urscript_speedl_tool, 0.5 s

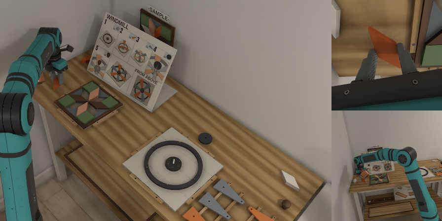R -417 1117 1264, 0 100 0, 83 0 -56, 37. Camera 1176, 5 71 70, 100 -7 0

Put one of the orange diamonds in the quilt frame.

speedl(in_tool([0.006, 0.022, -0.020, 0.00, 0.00, 0.20]), a=5)
rq_move(183)
